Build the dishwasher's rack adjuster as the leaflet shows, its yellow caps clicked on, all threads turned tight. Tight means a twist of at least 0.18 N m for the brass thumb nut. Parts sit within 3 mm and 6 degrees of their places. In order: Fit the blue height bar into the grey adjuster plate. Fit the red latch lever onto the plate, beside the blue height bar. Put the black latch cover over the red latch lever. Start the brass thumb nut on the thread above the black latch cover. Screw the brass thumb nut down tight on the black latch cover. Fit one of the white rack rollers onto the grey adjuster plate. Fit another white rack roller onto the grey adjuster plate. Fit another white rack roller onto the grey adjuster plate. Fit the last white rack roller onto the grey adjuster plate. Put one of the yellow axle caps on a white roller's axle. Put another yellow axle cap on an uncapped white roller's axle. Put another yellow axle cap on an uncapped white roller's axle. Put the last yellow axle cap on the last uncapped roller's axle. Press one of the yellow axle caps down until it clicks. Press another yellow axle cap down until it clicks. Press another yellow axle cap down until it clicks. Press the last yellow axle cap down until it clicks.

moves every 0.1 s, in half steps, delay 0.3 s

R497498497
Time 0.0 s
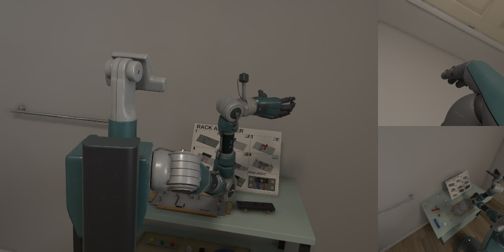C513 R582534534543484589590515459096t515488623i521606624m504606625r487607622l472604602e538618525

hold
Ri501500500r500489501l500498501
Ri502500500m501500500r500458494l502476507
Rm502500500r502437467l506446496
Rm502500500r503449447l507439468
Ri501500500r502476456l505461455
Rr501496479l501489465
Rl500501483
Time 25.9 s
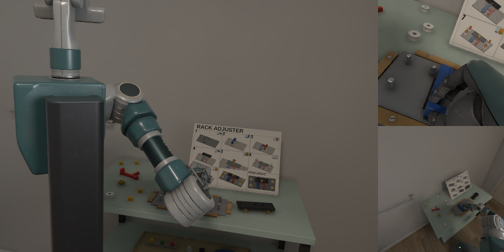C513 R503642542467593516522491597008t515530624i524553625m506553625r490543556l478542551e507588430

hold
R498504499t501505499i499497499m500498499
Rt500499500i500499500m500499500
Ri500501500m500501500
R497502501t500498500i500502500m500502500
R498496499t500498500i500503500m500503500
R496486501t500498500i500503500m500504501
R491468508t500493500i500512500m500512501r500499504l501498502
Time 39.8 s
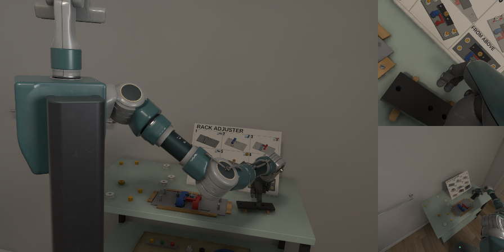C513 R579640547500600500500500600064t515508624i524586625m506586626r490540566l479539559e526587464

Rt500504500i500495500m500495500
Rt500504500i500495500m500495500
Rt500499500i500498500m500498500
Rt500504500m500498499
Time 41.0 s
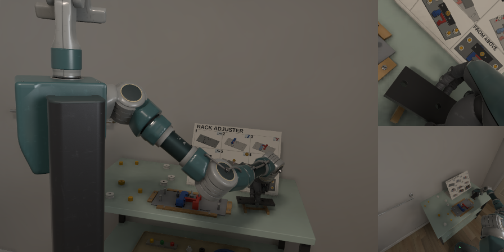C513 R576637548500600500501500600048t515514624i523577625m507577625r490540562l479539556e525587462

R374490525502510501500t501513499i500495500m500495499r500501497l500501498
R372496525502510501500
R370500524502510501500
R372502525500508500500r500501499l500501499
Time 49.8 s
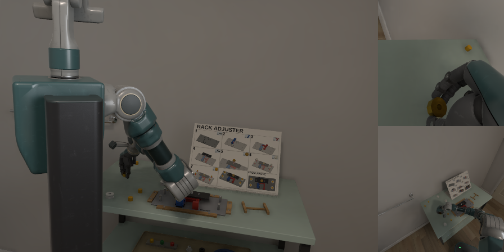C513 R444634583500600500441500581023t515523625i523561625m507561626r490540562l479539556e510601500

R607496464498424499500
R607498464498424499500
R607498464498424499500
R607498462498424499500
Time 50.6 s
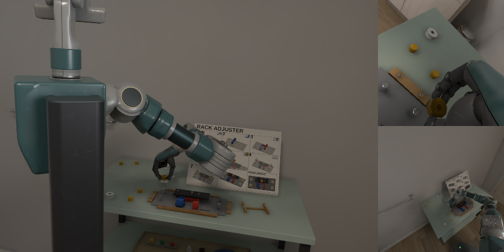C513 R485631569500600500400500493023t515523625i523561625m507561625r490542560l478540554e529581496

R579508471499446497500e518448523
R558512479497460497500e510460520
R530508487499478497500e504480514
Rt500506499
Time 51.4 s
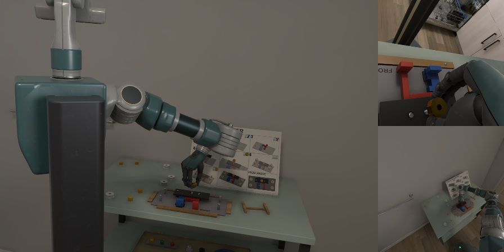C513 R513633559500600500428500431023t515523625i523561625m507561625r490542560l478540554e534568501

R494518498506500508500
R496516499
R499510497
R499508497
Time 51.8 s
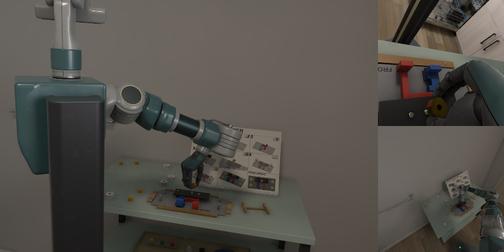C513 R513635559497600502428499431023t515523625i523561625m507561625r490541560l478540555e533569500

R499508497
R499506497
hold
hold
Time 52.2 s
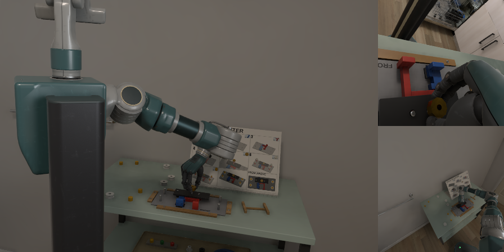C513 R513637559496600503428499431023t515523625i523561625m507561625r490542561l478540555e533570500

hold
R496506499497498497500t501510498i500495499m499495498
R496514499494506492500t502515497i499493498m499493497r500500498l501500499
R496512499496544494500t502516496i499492498l501501498
R496504499499584497500t502516496i499491498m500492497r500501497
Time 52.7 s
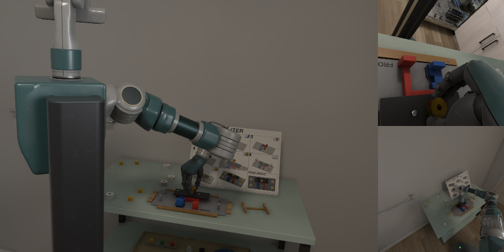C513 R513638559496600503428499431023t515523625i523561625m507561625r490542561l478540555e533570500

R497504497500608500500t501518495i498490497l500501498e501542416
R497504497500612500500t502520495i498490497m500491497r500501498
R497504497502614501500t503523494i498490497m499491496r499501498l500500498
R496504499502614501500
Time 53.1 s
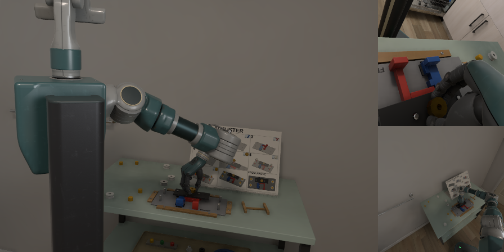C513 R512640560500600500407500462021t515524625i524560626m506560625r490542558l479541553e533575492

R496504499502612501500e480530401
R498504499500612500500t505523494
R498504499500612500500
R498504499502612501500e442560426
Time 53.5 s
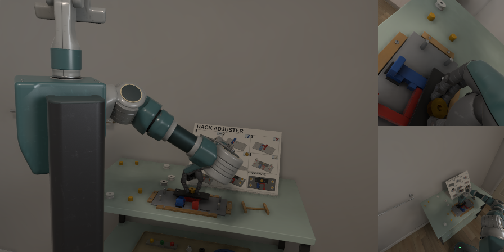C513 R512640560500600500405500531021t513523625i524559625m506559625r490543556l478541551e530582476

R496504499502612501500e416586441
R496502501502614501500
R495502503500614500500
R493500502500614500500
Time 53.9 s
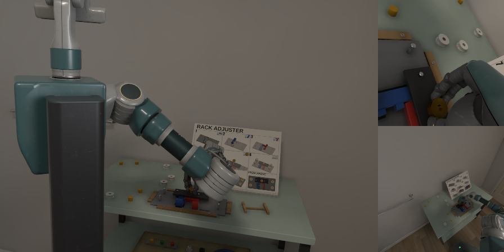C513 R513640560500600500454500589021t513524624i524559626m505559625r490543556l478541551e524588459

R493500502500612500500e390584539
R493500502501612498500t507523494i498489496
R493498502501612498500e412556576
R493498502500614500500e424542591
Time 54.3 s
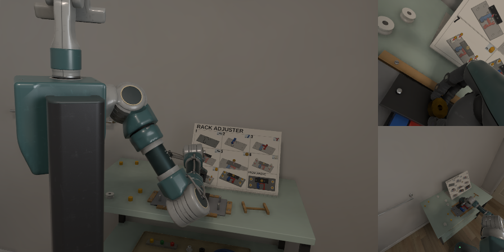C513 R514640560500600500532500595021t513524624i524559626m505560625r490543556l478541551e503607456

R495498503500612500500
R493496502500612500500
R493496502501608498500t508521494i497488495m500488495e431510612
R495494503501606498500e426500615
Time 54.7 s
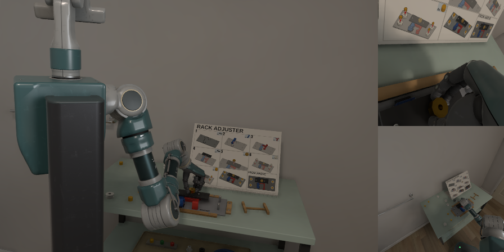C513 R515641560500600500594500534021t513525624i524560626m505561625r490543556l478541551e481620475

R497492503502606501500e386486635
R495492503502606501500e364462651
R491494501500576500500e403460613
R493496502498534499500e461476554
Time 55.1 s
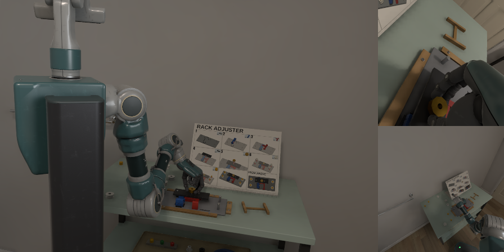C513 R514641559500600500595500469021t514525624i524561626m505561626r490543556l478541551e469622492

Rt503518495i497483494
hold
Rt501516496i498486495m500490495
Rt501507498i499494498m500496498
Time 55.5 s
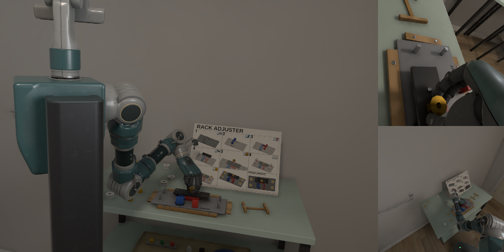C513 R514641559500600500566500425021t517527624i524563626m505561626r490543556l478541551e451616513

Rt501500500i500501500m500501500e491494510
Rt500499500i500501500m500501500
R497498501t500498500i500501500m500501500
Rt500497500i500500499m500500499
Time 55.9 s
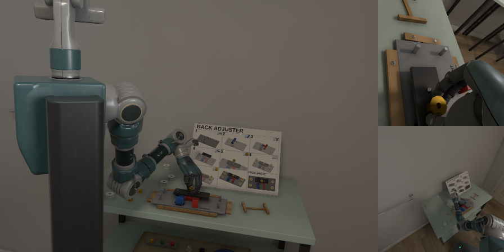C513 R514641559500600499566499425022t517526624i524564626m505562625r490543556l478541551e450616513

Rt500495500i500503499m500502499
Rt499491500i500510499m501510499r500500503l501498502
Rt498494500i499510499m501511498r500499504l500498505
Rt498498500i500506500m501510499r501496505
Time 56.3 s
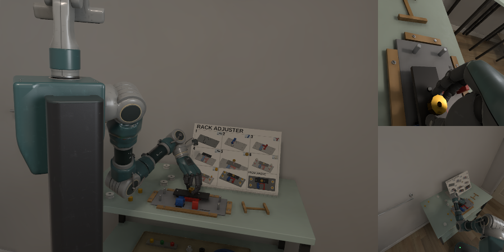C513 R513641559500600500566500425028t517524624i524568626m505566626r490543556l478541551e449615514

Ri500501500m501502500r500498505
R499498496i500498500r500500504l500501503
R499496497m500497500r500501503l501501503
R501490498500482500500r500500502l501500502
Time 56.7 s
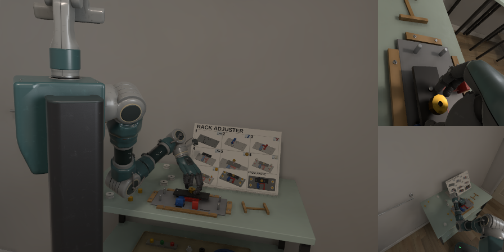C513 R513641560500600500566500425045t515518624i524577625m506578625r490540561l478539555e449615514

R503484499500458500500r500500502l501500501
R503488499500426500500l500499501
R501494498500402500500r500500501
R499498497500388500500e538532392
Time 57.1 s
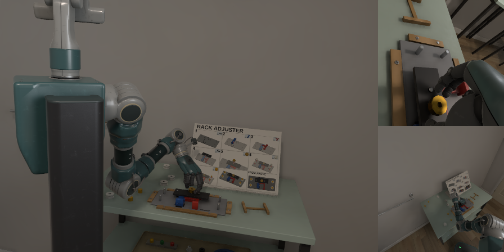C513 R514639560500600500576500435042t515518624i523575625m506575625r490541565l479540558e450617511

R498500499500384500500
R500502500500384500500l501500501e570514390
R500502500502384501500
R498500499502384501500
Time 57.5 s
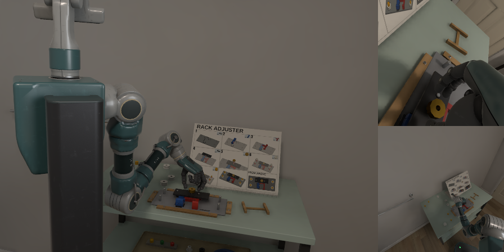C513 R514638560500600499600500504042t515518624i523575625m506575625r490541566l478539559e456623490

R499500497502384501500
R499500497499384502500
R499502497499384502500
R499500497501384503500
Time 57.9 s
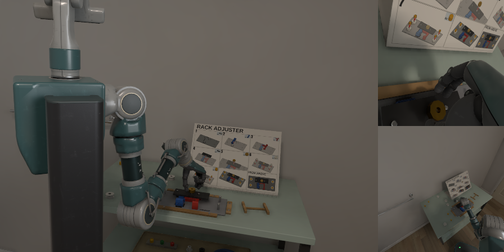C513 R514638561501600499572500570042t515518624i523575625m506575625r490541566l479539560e468623474

R499500497501384503500e625432487
R499498497501384503500
R498500499499384502500e593440544
R498500499499384502500
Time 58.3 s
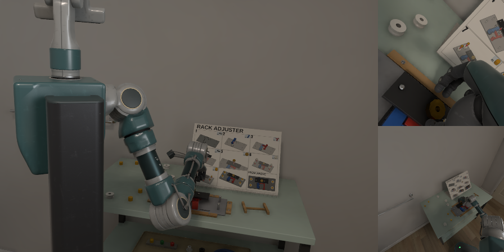C513 R514638560501600499497501600042t515518624i523575625m506575625r490541566l479539560e494613461

R498498499499384502500
R501496498499384502500
R501496496499384502500
R501496496498384499500
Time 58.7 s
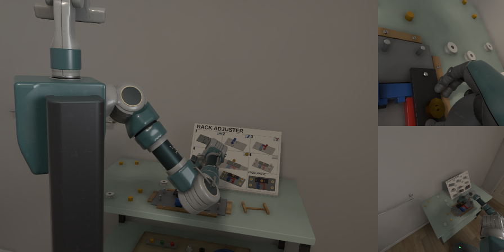C513 R513638561501600500424501565042t515518624i523575625m506575625r490541566l479539560e514601467

R501496496498384499500e537430599
R501496498498384499500e541404600
R503496497500384500500e537388599
R506496496500384500500e519394595
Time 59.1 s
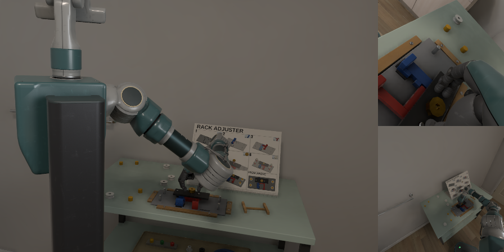C513 R513638560500600500403500477042t515518624i523575625m506575625r490541566l479539560e527585490

R504496495500386500500e505404588
R503498497498386499500e494422576
R503502497498388499500
R503502497497420501500
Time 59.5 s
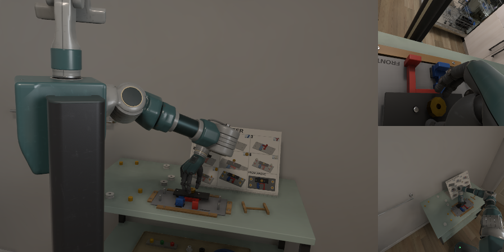C513 R513638560500600500443500418042t515518624i523575625m506575625r490541566l479539560e532569504

hold
R499500496500494500500
hold
Rt500502500i500499500m500499500
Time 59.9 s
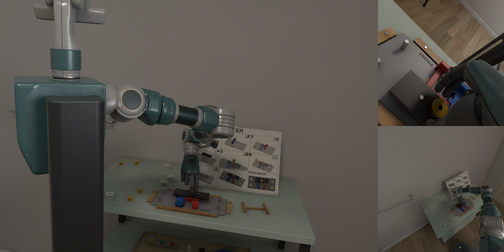C513 R514639560500600499505499400042t515518624i523575625m506575625r490541566l479539560e531557516

R498500493t500505500i500495500m500496500
R497502491m500496500
R496504492t500505500i500495500m500496500
R497504495t500501500i500495500m500496500
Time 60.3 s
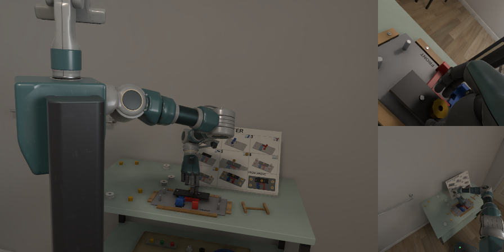C513 R514639560500600499505499400039t515520624i523574625m506574625r490541566l479539560e531557516

Rt500499500i500495500m500496500
Rt500499500i500495500m500496500
Ri500495500m500496500
Ri500495500m500496500
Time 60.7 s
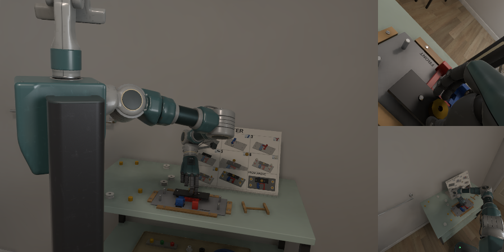C513 R513640559500600500505500400032t515522625i523568625m506569625r490541566l479539560e531558516

Ri500495500m500496500
Ri500495500m500496500
R499500497502520501500i500495500m500495500
R497500497502546501500t500503500i500498500m500499500
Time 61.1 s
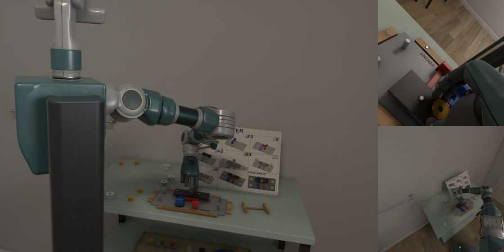C513 R513640559500600499505499400027t515521625i523562625m506564625r490541566l479539560e531558515

R494500498502574501500t500510498i499497498m500497498r500500499l500500499
R494500500502594501500t501517496i499494497m500494497r500500497l500500497
R494500500502606501500t502521494i498490496m499491496
R492500499502608501500t502518495i498489496m499490496r500500497l501500497
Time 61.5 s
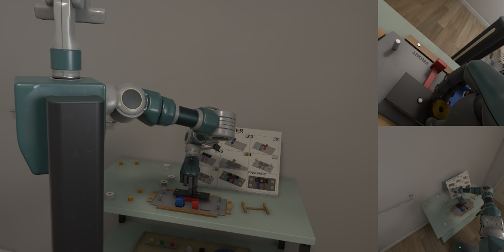C513 R513640559500600500476500403023t515523625i524559626m506563625r490541566l479539560e532560513

R493500502500608500500t502518495i498488496m499489496r500500497l501501497
R492500504500608500500e506540418
R494500506502610501500r500500497l500500498
R496502507503610499500t501519495r500500497l500500498
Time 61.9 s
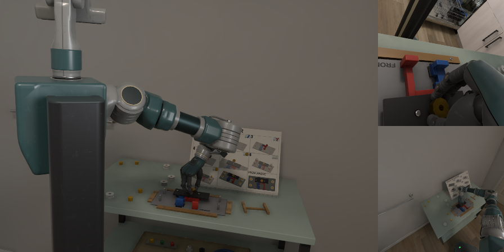C513 R512640559500600500415500447020t515525624i524559625m506562625r490540562l479539556e534568500

R497502508503608499500e496532404
R499502508503608499500m500491496r500501497l500501498e487534405
R499502510503608499500e472546406
R501502511503608499500e467542415
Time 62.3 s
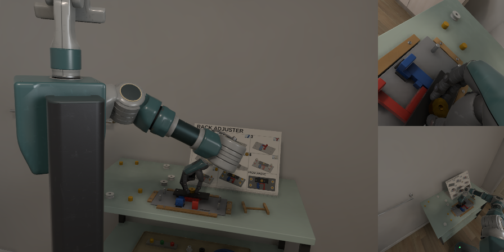C513 R512640560500600499401500513020t516525624i525558625m506562625r490540559l479540553e534574485

R501502509503608499500e455552426
R501502509503608499500r499501499l500501499e440568438
R499500508503608499500e427582455
R499500508501608498500e415588476
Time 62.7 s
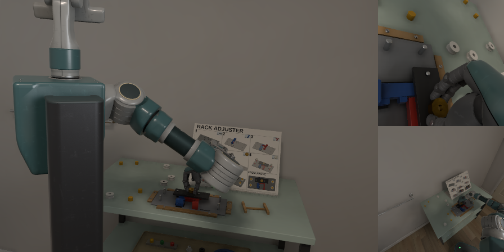C513 R513640561500600499446501584020t516525624i525558625m507561625r490541557l478541552e527584462

R500500506501608498500e401596501
R501498504501608496500
R501498504501610496500
R501498503499610497500
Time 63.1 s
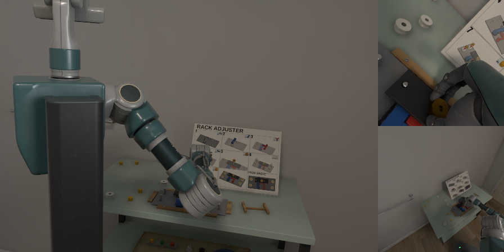C513 R514640561499600499511501599020t516524624i525557625m507561625r490542556l478542551e515596455

R499496502499608497500e414554581
R498496499499608497500e432538591
R499494497499610497500
R497494497499610497500
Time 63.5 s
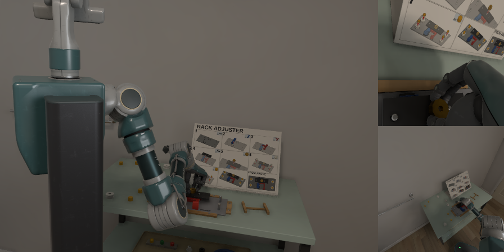C513 R515641560499600500583501555020t514524624i525557625m506561625r490542556l478542551e489617467

R495492496499606497500e435508607
R495490496499600497500e414498615
R497490497499574497500t505520494r500501500e411494597
R492494499498536499500e444494555
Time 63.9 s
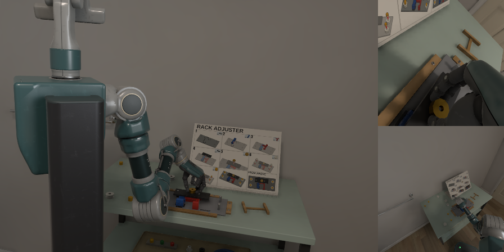C513 R515641560499600501600501490020t513525624i525557625m507562625r490542556l478542551e478621482

hold
R496494499500500500500
hold
Rt504517496
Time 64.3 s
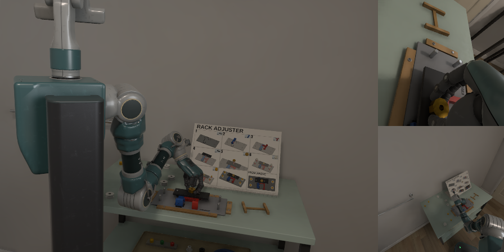C513 R515641559500600500586500449020t514526624i525558625m507563625r490543556l478542551e463621499

Rt502508498i498495498m500495498
Rt500499500i499500500m500499500
Ri500501500m500501500
R498496499t500498500i500501500m500501500
Rt500498500i500501499m500502499
Rt500496500i500502499m500502499
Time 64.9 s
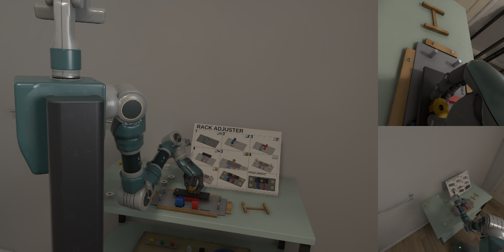C513 R515641559500600500586500449021t515525624i525559626m507564626r490543556l478542551e462621499

Rt500492500i501514499m500510499r500499504l500499501
Ri499517500l501498505
Rt500497500i499512500r500497504l500499504
Rt500501500i498503500r500499505l500499503
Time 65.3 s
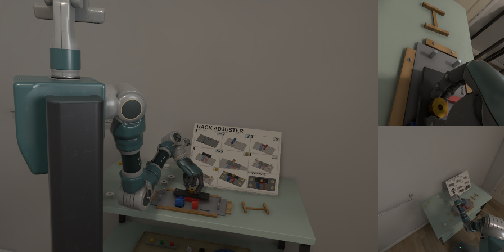C513 R514641559500600500586500450027t515523624i525562625m507566625r490543556l478542551e462621500

R499498497r500499505l500500502
R499496497
R497492497500486500500i500499500l501500502
R497488497500466500500r500500501
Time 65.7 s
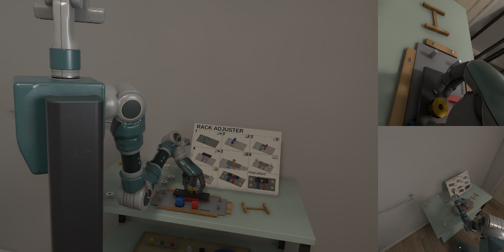C513 R514641560500600500587500450043t515518624i524576625m507576625r490540562l478540555e463621500

R497488495500438500500r500500501l500500502
R499492496500412500500l500500502e548508413
R501498496500396500500e564502397
R503500499500390500500e585488391
